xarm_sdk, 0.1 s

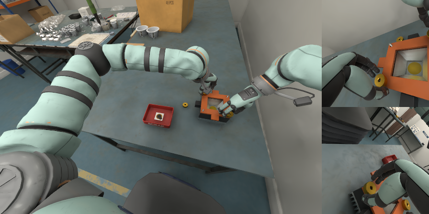R 489 -100 90, -1 0 -100, -51 86 1, 35, tips 13 16 104, 18 63 105, 3 64 105. L 575 3 89, 0 0 -100, -81 58 0, 34, tips 13 -16 104, 18 -63 105, 3 -63 105. Base. Camera 216 32 464, 49 29 -82, 36 -92 -11
right.set_servo_cartesian([489.4, -100.3, 89.6, 179.6, -0.2, -149.1])
right.set_gripper_position(369)
right.move_thumb(12.8, 15.8, 104.2)
right.move_index(17.7, 63.2, 105.2)
right.move_middle(3.0, 63.7, 105.0)
left.set_servo_cartesian([574.6, 2.6, 89.4, 180.0, 0.1, -125.6])
left.set_gripper_position(362)
left.move_thumb(13.1, -15.9, 104.3)
left.move_index(17.8, -63.0, 105.2)
left.move_middle(3.0, -62.7, 104.7)
base.move(0.0, 0.0, 0.0)

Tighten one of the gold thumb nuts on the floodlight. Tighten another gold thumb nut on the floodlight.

right.set_servo_cartesian([489.4, -100.1, 86.1, 180.1, -0.3, -141.1])
right.set_gripper_position(138)
right.move_thumb(12.7, 27.0, 104.2)
right.move_index(17.7, 51.2, 105.2)
right.move_middle(3.0, 51.7, 105.0)
left.set_servo_cartesian([575.8, 2.3, 85.7, 179.9, 0.1, -117.1])
left.set_gripper_position(69)
left.move_thumb(12.4, -27.1, 104.2)
left.move_index(17.8, -51.9, 105.2)
left.move_middle(3.8, -52.4, 104.7)
base.move(-0.1, 0.0, 0.0)
